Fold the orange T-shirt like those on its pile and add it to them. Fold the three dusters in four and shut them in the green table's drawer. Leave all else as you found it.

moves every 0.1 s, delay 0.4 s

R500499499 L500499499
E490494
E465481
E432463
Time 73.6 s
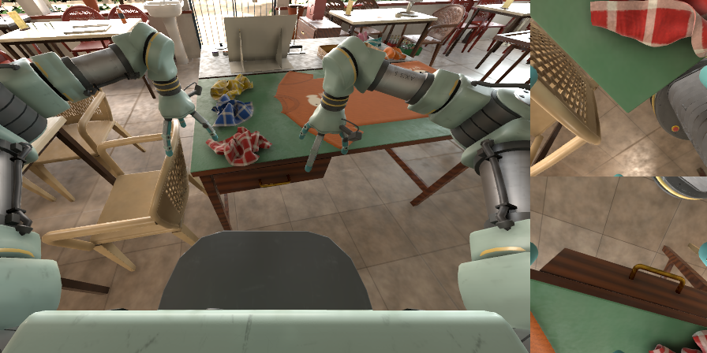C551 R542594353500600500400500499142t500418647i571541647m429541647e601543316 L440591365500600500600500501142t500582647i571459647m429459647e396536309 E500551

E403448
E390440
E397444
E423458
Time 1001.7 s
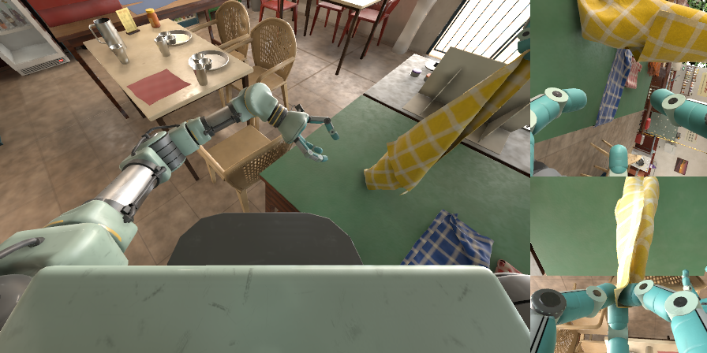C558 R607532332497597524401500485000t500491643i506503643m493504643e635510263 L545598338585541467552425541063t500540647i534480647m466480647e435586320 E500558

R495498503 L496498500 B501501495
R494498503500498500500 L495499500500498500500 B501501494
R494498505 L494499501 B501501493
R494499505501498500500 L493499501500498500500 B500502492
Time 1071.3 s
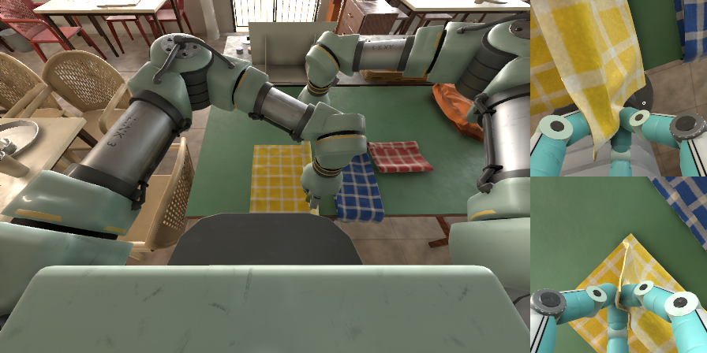C558 R536607374504597522525521405000t500491643i506504643m493503643e590532321 L534614305505600500597495522000t500508643i505497642m494499642e466540326 E500558

R471507498501501495500 L478506499500496494500
R471510498500501495500 L478509499499496494500
R472512499500501495500 L479511499499496494500
R473514499500500495500 L479512498499496493500
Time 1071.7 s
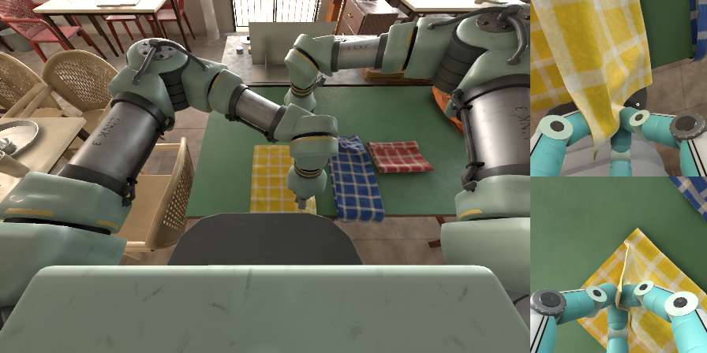C558 R528607374509597524524521405000t500491643i506504643m493503643e580531325 L527614305512599500596489527000t500508643i505497642m494499642e456542328 E500558

R475515499501500495500 L480513498500496494500
R476515498501500495500 L481513499500496494500
R477516498501501495500 L482513499499496494500
R478517498500501496500 L483514499499496494500
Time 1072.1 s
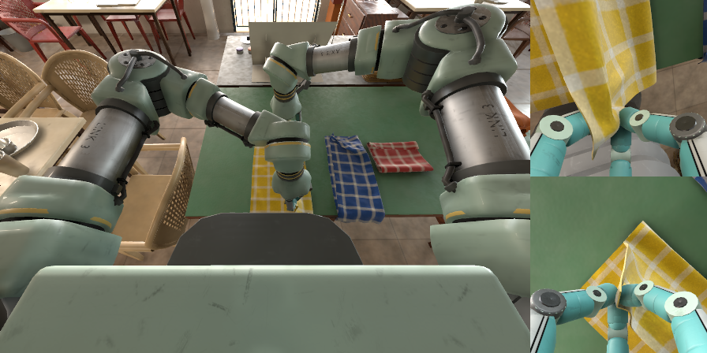C558 R519610374515596524524520405000t500491643i506504643m493503643e569532327 L521617305519598500593482531000t500508643i505497642m494499642e445547328 E500558

R479518498500501496500 L483514498499496494500
R480519498500500496500 L484515499499496495500
R481521498500500495500 L484516498499496495500
R482521499501500495500 L485517499499496495500
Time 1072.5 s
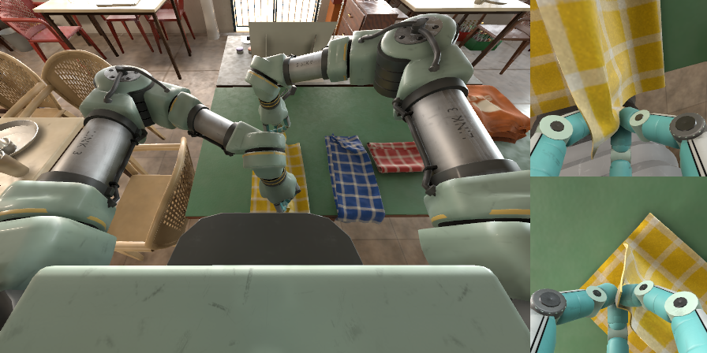C558 R511615373521595525525519405000t500491643i506504643m493503643e558535329 L515622305526597500590476536000t500508643i505496642m494499642e435553327 E500558

R483522499501500496500 L486517498499496495500
R483522499501500496500 L486517499499497495500
R484523498500501496500 L487517499499497496500
R485523498 L487517499500498496500
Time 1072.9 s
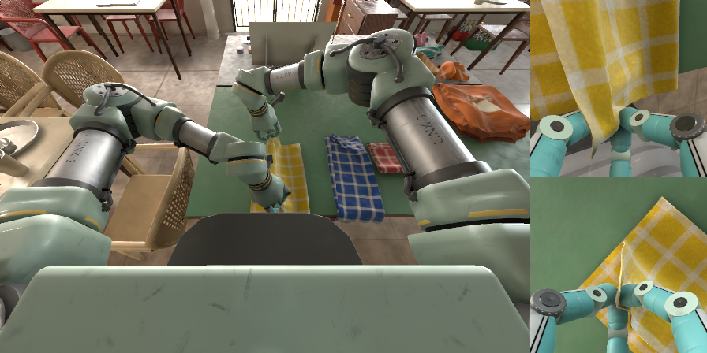C558 R505622373525594524525518405000t500491643i506504643m493503643e548540329 L510627304532595500587471540000t500508643i505496642m494499642e426559325 E500558

R487523498500500497500 L488517498
R488523499 L489517499500499497500
R490520499501500498500 L492514499
R493516499 L494511499
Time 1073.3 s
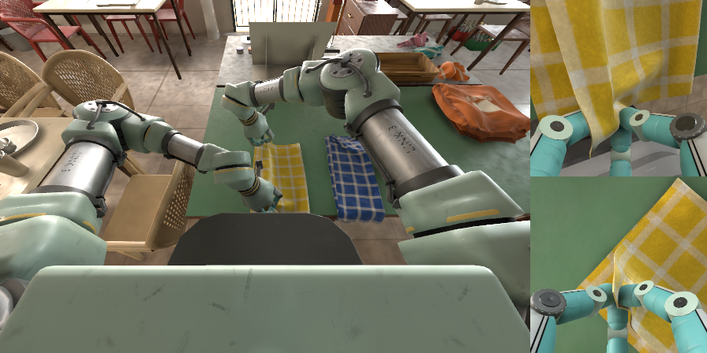C558 R499630373530592525526517405000t500491643i506504643m493503643e538547328 L505632304537593501583466544000t500508643i505496642m494499642e417566321 E500558

R496509499 L497506499500499499500
hold
hold
L501499498
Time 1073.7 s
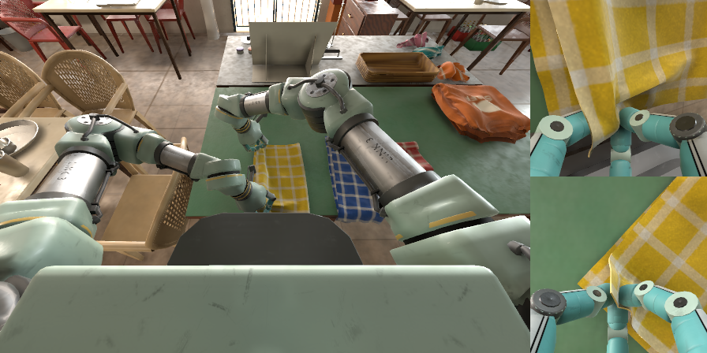C558 R494638373533591524526516405000t500491643i506504643m493503643e530555325 L501639304541591501582463545000t500508643i505496642m494499642e410572317 E500558

hold
hold
hold
hold
